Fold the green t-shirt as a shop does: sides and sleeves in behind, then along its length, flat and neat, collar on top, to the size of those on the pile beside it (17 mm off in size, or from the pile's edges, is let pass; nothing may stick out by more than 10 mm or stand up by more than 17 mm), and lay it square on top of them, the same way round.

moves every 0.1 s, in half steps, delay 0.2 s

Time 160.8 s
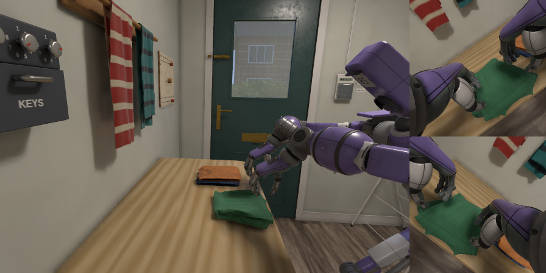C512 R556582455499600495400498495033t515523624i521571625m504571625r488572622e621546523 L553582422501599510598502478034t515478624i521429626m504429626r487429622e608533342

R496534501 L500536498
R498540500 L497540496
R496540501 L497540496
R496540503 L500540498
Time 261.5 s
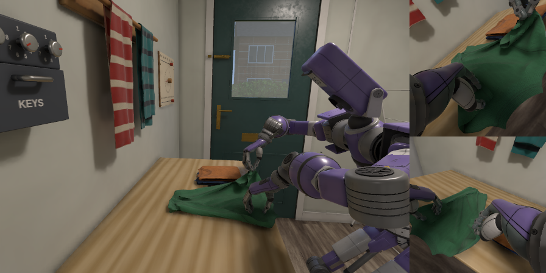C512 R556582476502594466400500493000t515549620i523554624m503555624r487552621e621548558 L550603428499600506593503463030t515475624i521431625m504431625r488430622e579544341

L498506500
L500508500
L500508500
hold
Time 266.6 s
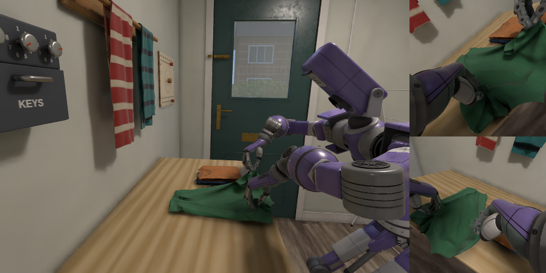C512 R556582476502594466400500493000t515549620i523554624m503555624r487552621e621548558 L549599429498600506594504466000t518457622i523441625m504443625r488447622e578541343

L501522496500504500500
L501516496t500479490
L504508497t499485494i498514495m500506498r500499500
L506504497t498499499i498505498m500500499r500495500
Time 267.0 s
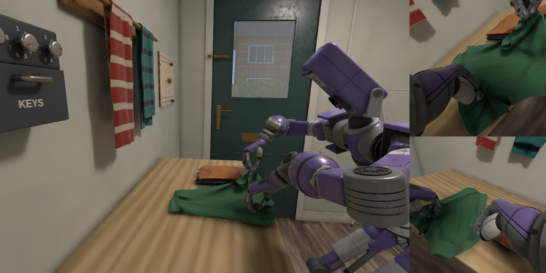C512 R556582476502594466400500493000t515549620i523554624m503555624r487552621e621548558 L550603428498600506593504463000t518457622i523441625m504443625r488447622e579544341

L507502497t497510502i499499500m500496500r500492500
L507500497i499499500m500497500r500494500
L508500499t498514502i500493500m500492501r500492500
L506500499t499506501i500497500m500497501r500497500
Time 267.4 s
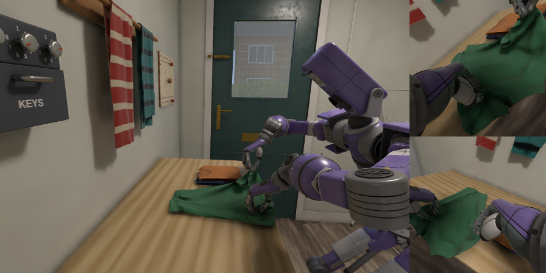C512 R556582476502594466400500493000t515549620i523554624m503555624r487552621e621548558 L551604428498600506593504463006t516462623i521441625m504441625r488441622e580544341

L506500497t500507500i500493500m500493500r500493500
L506500497t500501500i500498500m500498500r500498500
L507500497t500506500i500493500m500493500r500493500
L507500497t500502500i500498500m500498500r500498500
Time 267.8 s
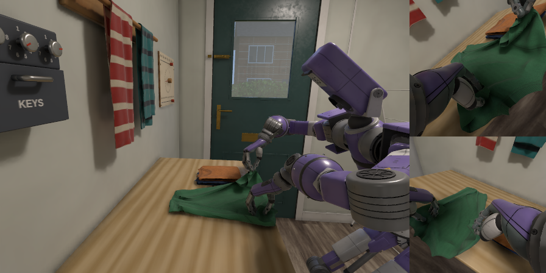C512 R556582476502594466400500493000t515549620i523554624m503555624r487552621e621548558 L552604427498600506593504463023t515472624i521435625m504434625r488434622e580545340

L507500497t500507500i500493500m500494500r500493500
L506500497t500506500m500495500r500494500
hold
Li500498500
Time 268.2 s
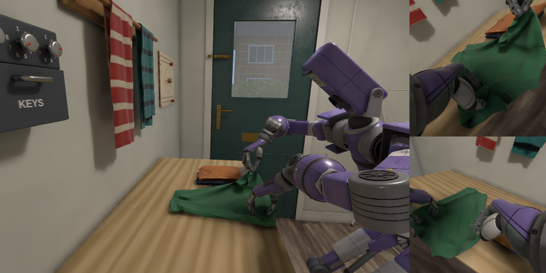C512 R556582476502594466400500493000t515549620i523554624m503555624r487552621e621548558 L554604427498600506593504463033t515477624i521429625m504429625r487428622e581545339

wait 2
L498500502t500498500i500502500m500502500r500503500
L496502503t501492499i500503499m500502499r500506500
L496502503t501482497i500509499m500505499r500506500
L494500501t502474492i499514497m500508498r500504500
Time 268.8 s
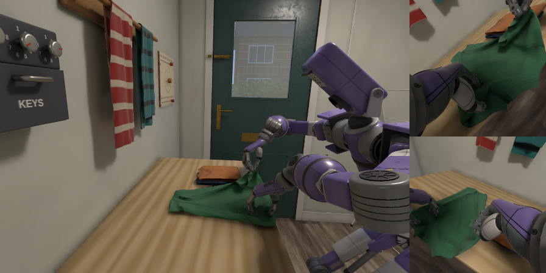C512 R556582476502594466400500493000t515549620i523554624m503555624r487552621e621548558 L554604427498600506593504463039t515480624i521426625m504426625r487426622e581545339

L494498501t502475491i499515497m500509498r500503500
L494498501t502483493i499512497m500508498r500505500
L496496503t501490497i500508498m500507499r500506500
L496496503i500509497r500505500
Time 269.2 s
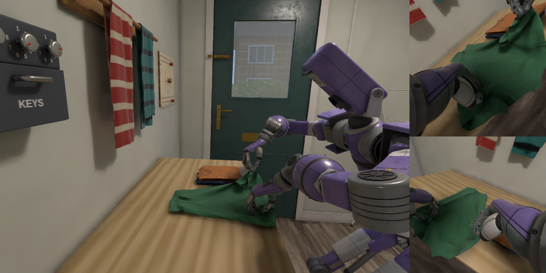C512 R556582476502594466400500493000t515549620i523554624m503555624r487552621e621548558 L553604427498600506593504463003t517455618i520440623m504435623r487432622e580545340

L494496501t501490497i500511497m500505499r500504500
L496496501m500506498r500504500
L498496500t501492497m500506499
Lt500494498i500511497r500503500
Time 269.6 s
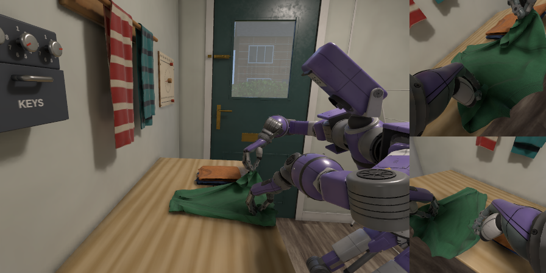C512 R556582476502594466400500493000t515549620i523554624m503555624r487552621e621548558 L552603427498600506593504463000t517453619i521439624m504439624r487438622e580544340

Lt500497500i500509498m501504500
Lt500496499m501504499r500502500
L500500500t500493497i499510496m501505498r500502500
Lt500489496i499512496m500505498r500503500
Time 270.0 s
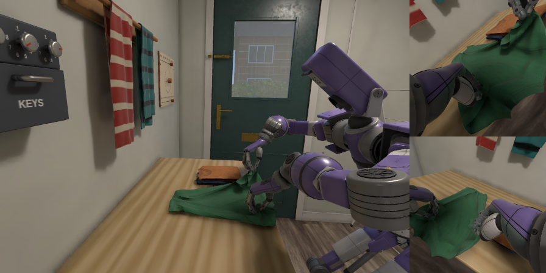C512 R556582476502594466400500493000t515549620i523554624m503555624r487552621e621548558 L551603427498600506593504463000t517454620i521440625m504440625r487442622e580544340

Lt501484493i499515495m500506498
Lt502484492i499516494
Lt502483491i499517493m500505498r500501500
Lt502482491r500501500
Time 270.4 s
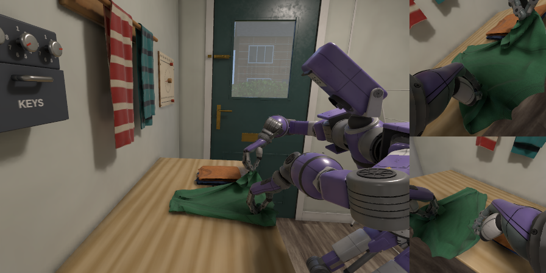C512 R556582476502594466400500493000t515549620i523554624m503555624r487552621e621548558 L551603427498600506593504463000t517454621i521440625m504445623r487445622e580544340

Li500518493m500504498
Lr500501500
Lm501505498
Lr500501500
Lt502482491
L500496500e498488500
L500494500e498486500
L500488502i500519493e498492502
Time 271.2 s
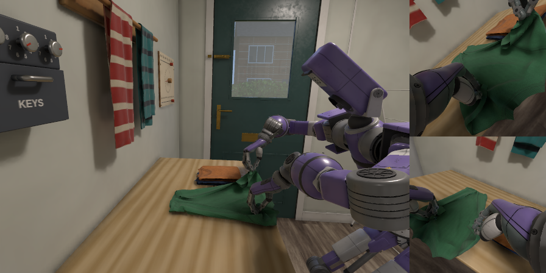C512 R556582476502594466400500493000t515549620i523554624m503555624r487552621e621548558 L551603427498600506593504463000t516453621i520440625m505446623r487447622e580544340

L500484502
L501482504500498500500
L499482504500496500500t502481491
L498484511502494498500
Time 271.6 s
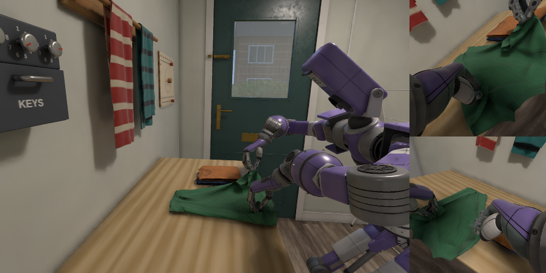C512 R556582476502594466400500493000t515549620i523554624m503555624r487552621e621548558 L551600428498600506593504463000t517454621i520440626m505446623r487447622e580542340

L497486515502492498500r500501500
L494488520504492497500i499520492m500502500
L494490522504492497500
L495494517504492497500r500501500
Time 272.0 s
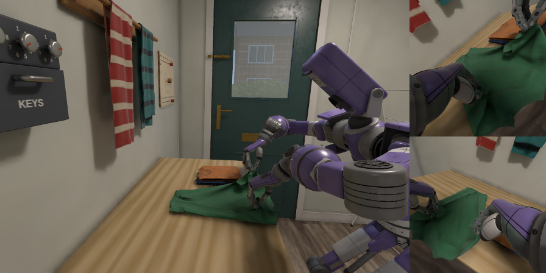C512 R556582476502594466400500493000t515549620i523554624m503555624r487552621e621548558 L551597430499600507594503467000t516452621i520439626m505450622r487447622e578541343

L496498513502494498500t503481490m500502499
Li501521492
hold
hold
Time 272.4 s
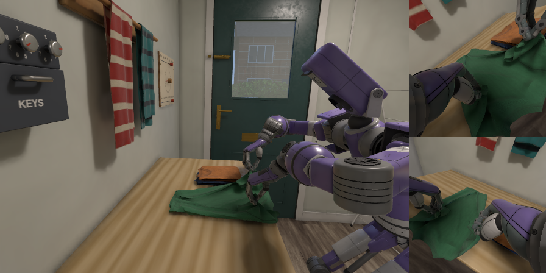C512 R556582476502594466400500493000t515549620i523554624m503555624r487552621e621548558 L550596433501600509596502472000t515452621i519439626m505450622r487449622e575541346

hold
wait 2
R501500504
R501500506
R502500510 L500500502
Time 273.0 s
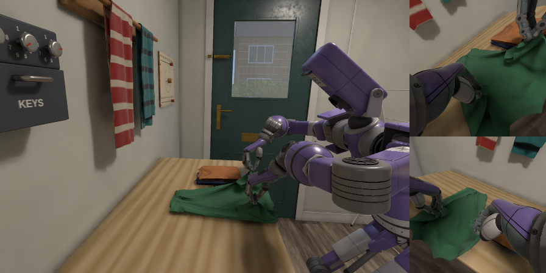C512 R556582476502594466400500493000t515549620i523554624m503555624r487552621e621548558 L550596434501600509596502473000t516452621i520440626m505451622r487449622e575541347

R500498512 L498500502500498500500
R500498512 L499500504
R500498512 L499500506500496500500
R502500510 L498500511500494500500
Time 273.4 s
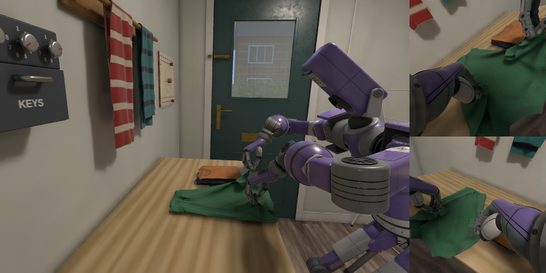C512 R556582478502594466400500493000t515549620i523554624m503555624r487552621e623548558 L550596434501600509596502473000t516452621i520440626m505451622r487449622e575541347

R501500508 L496500513500494500500
L496500521502490500500e485496527
L493502530504488499500
L493506536504486497500
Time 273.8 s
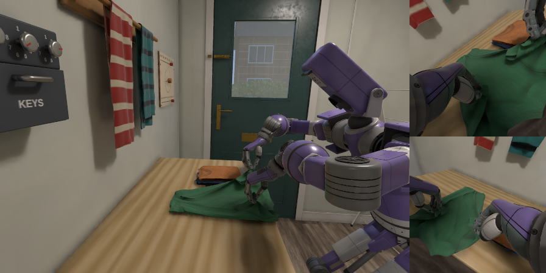C512 R557582480502594466400500493000t515549620i523554624m503555624r487552621e625547559 L549596436501600509597502477000t516452621i520440626m505451622r487449622e573541350

L493508540504484497500
L493508538504484497500
L492510532504486499500
L493512528502486500500
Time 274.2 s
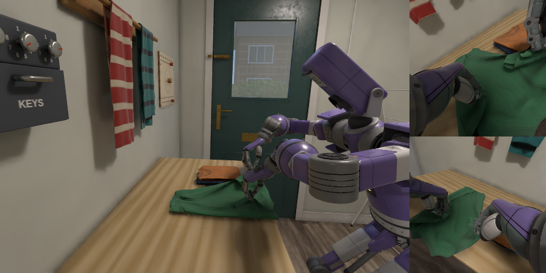C512 R557582480502594466400500493000t515549620i523554624m503555624r487552621e625547559 L548597444501599512599500488000t516452621i520440626m505451622r487449622e569542358

L495514525502486500500
L496514523502490500500
L495512517500492502500e493504526
L498508511500494502500
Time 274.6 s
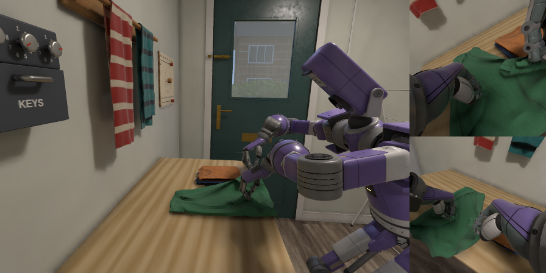C512 R557582480502594466400500493000t515549620i523554624m503555624r487552621e625547559 L547600450501599514600499498000t516452621i520440626m505451622r487449622e566545367

L497504507
L499502504500498500500
hold
hold
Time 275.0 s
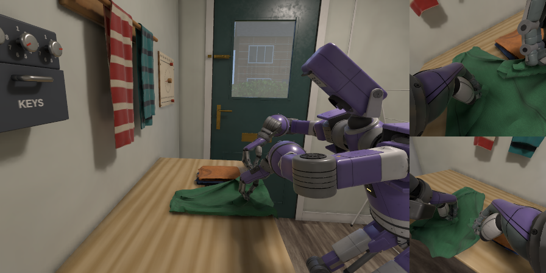C512 R557582480502594466400500493000t515549620i523554624m503555624r487552621e625547559 L546601452499599514600500502000t516452621i520440626m505451622r487449622e565546370

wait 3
L500502502
L501504504500498500500
L503506507500496500500
L504508509500496500500
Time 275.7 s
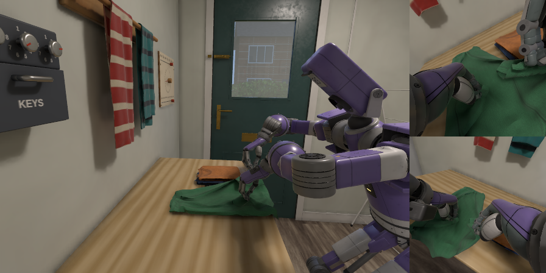C512 R557582480502594466400500493000t515549620i523554624m503555624r487552621e625547559 L546601453499599514600500502000t516452621i520440626m505451622r487449622e565546371

L501508508500496500500
L501506506t503482491
L505504503500498500500t502488495i500516494m500499500r500498500
L506502501t500502500i500508497m499494502r500495500
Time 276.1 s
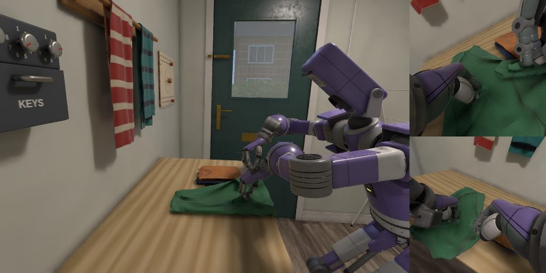C512 R557582480502594466400500493000t515549620i523554624m503555624r487552621e625547559 L546603454499599514600500505000t516452621i520440626m505451622r487449622e565547373

L506500501t499515503i500499499m499488503r500490500
L506498501t499513503i500502499m499492503r500494500
L506498501t499518503i500495500m500488502r500492500
L506500501t500507501i500498500m500495501r500497500
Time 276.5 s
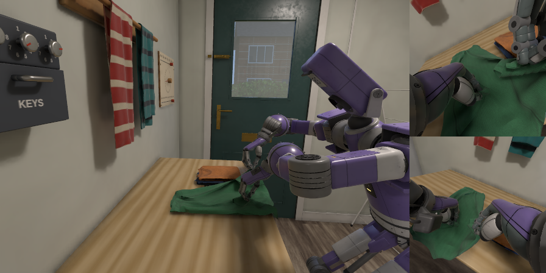C512 R557582480502594466400500493000t515549620i523554624m503555624r487552621e625547559 L548603454499599514600500506003t515460623i521441625m504443624r487442622e565548374

L506500501t500508500i500493500m500492500r500492500
Li500494500m500495500
L504496499r500495500
L502494500
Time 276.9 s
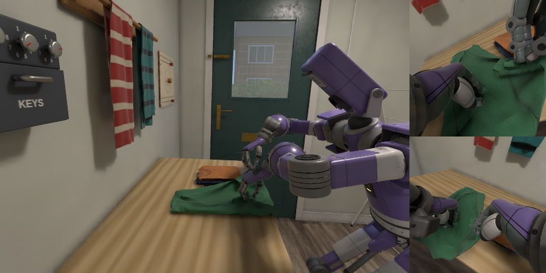C512 R557582480502594466400500493000t515549620i523554624m503555624r487552621e625547559 L549603455499599514600500506023t515472624i521435625m504435625r487434622e565548375

L500488500
L500484498
L500476498
L499474496500502500500e500480492
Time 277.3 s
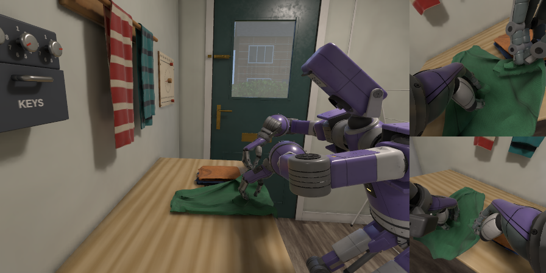C512 R557582480502594466400500493000t515549620i523554624m503555624r487552621e625547559 L549601455499599514600500506028t515474624i521432625m504432625r487431622e565547375

L499470494e500476490
L498468490500504500500e501476485
R500500500 L494468481500506500500
L486466468500506500500
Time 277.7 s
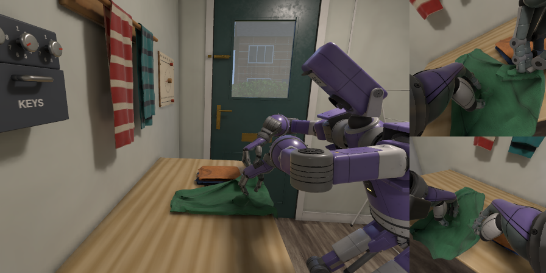C512 R557582480502594466400500493000t515549620i523554624m503555624r487552621e625547559 L549595453499599514600500505028t515474624i521432625m504432625r487431622e565544373

L476468448500510498500
L466466429498514500500
L457470414498514500500e541482403
L453474411498514500500e547484406
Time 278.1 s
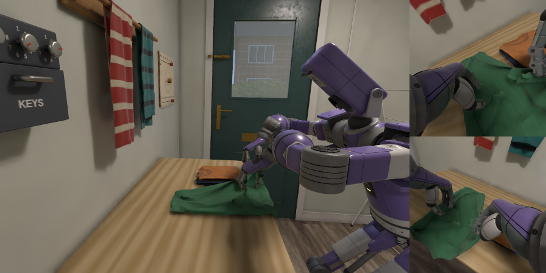C512 R557582480502594466400500493000t515549620i523554624m503555624r487552621e625547559 L545588445500599513600500498028t515474624i521432625m504432625r487431622e567540364

L449480414498514500500e549486415
L451488424498514500500
L450490430498512500500
L448490432498512500500
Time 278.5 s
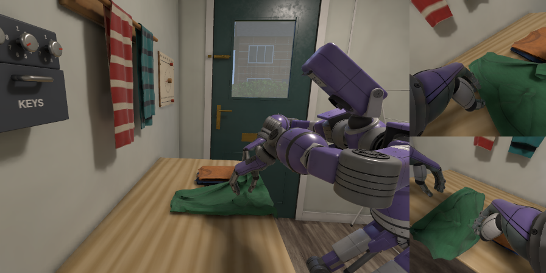C512 R557582480502594466400500493000t515549620i523554624m503555624r487552621e625547559 L536584427501599512599500488028t515474624i521432625m504432625r487431622e576536345

L450492438500510500500
L450494442500510500500
L456496451498508500500
L462498458498508500500
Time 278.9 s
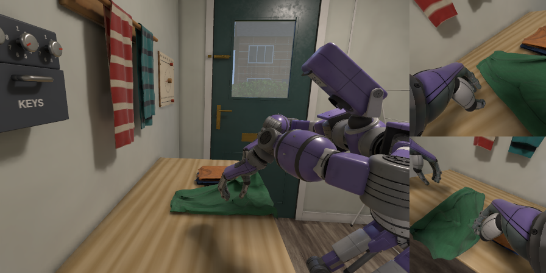C512 R557582480502594466400500493000t515549620i523554624m503555624r487552621e625547559 L525582413502599511598500479028t515474624i521432625m504432625r487431622e583537336

L467498464500506500500
L472500471500504500500e505494495
L480500481
L488500488498502500500
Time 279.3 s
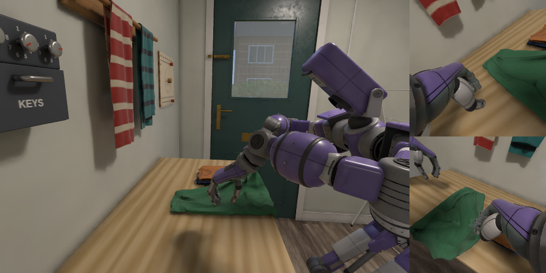C512 R557582480502594466400500493000t515549620i523554624m503555624r487552621e625547559 L517581404503599511597500474028t515474624i521432625m504432625r487431622e586537333

hold
hold
hold
R500500498
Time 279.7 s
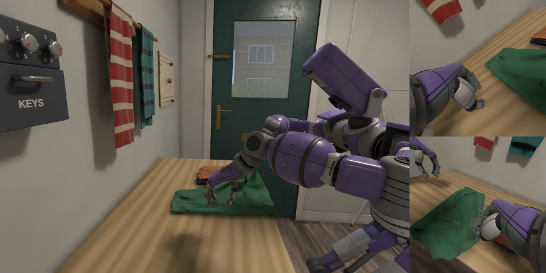C512 R557582480502594466400500493000t515549620i523554624m503555624r487552621e625547559 L515581402503599510596500473028t515474624i521432625m504432625r487431622e586536333

R497500493502500500500
R493500487
R490500481504500499500
R487500474504500501500
R484500468506502501500
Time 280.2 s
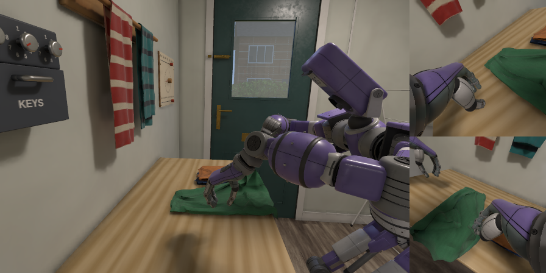C512 R556582478503594467400500493000t515549620i523554624m503555624r487552621e623548558 L515581402503600510596500473028t515474624i521432625m504432625r487431622e586536333

R481500463506502501500e446504476
R480500459506502501500
R481500455508502500500
R481500453508504500500
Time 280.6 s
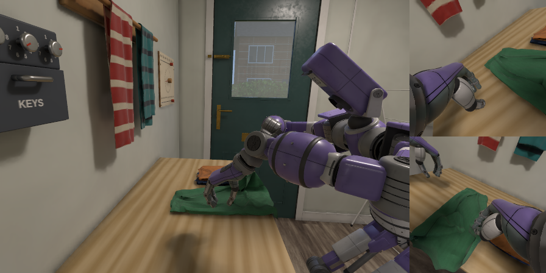C512 R552582471502596471400500494000t515549620i523554624m503555624r487552621e613550554 L515581402503600509596500473028t515474624i521432625m504432625r487431622e586536333

R480502449510504500500
R480504447510504500500
R480512447511504502500
R482522448511506502500
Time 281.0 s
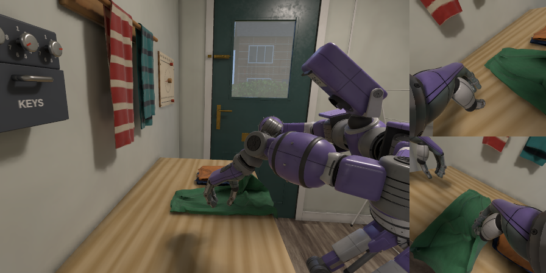C512 R548583461501597477400501496000t515549620i523554624m503555624r487552621e600551545 L515581402503600509596500473028t515474624i521432625m504432625r487431622e586536333

R486530448510506500500
R490534449510506500500
R497534452508506500500e463510446
R506534454508504500500
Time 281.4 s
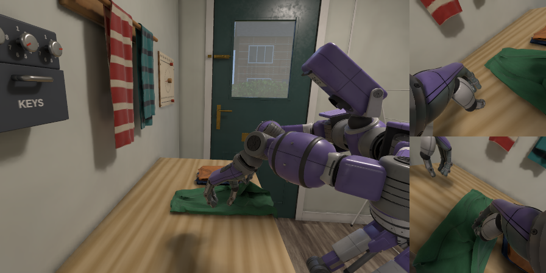C512 R544587451500599484400500500000t515549620i523554624m503555624r487552621e588554533 L515581402503600509596500473028t515474624i521432625m504432625r487431622e586536333

R509532460508504500500
R511532461508504500500
R512528467506504501500
R513522473504502501500
